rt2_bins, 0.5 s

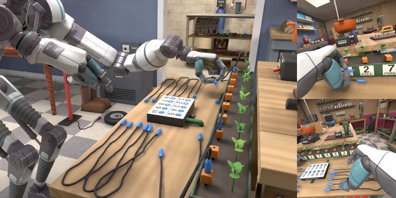R 704 -294 194, 17 62 -77, 97 -25 1, 50, tips 22 10 154, 21 106 154, 9 55 93. L 962 219 74, 49 -23 -84, -85 -36 -39, 0, tips 25 -42 134, 28 -68 136, 9 -56 79. Base. Camera 1084 -856 409, -35 86 -37, 93 37 0

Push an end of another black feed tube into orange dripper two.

0 128 128 128 128 128 128 147 128 128 128 128 128 128 128 128 128 136 121 142 181 115 85 255 128 128 127 128 128 128 128 128 128 128 128 128
